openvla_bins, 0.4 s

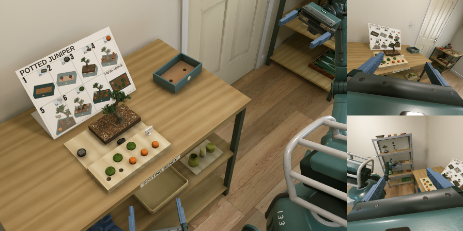R 366 -245 1075, -79 50 -35, -61 -65 46, 110. L -47 237 934, -16 -68 72, 99 -15 8, 110. Base. Camera 1957, 0 -67 -74

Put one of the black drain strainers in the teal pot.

128 128 128 128 128 128 255 128 128 128 128 128 128 255 209 159 111
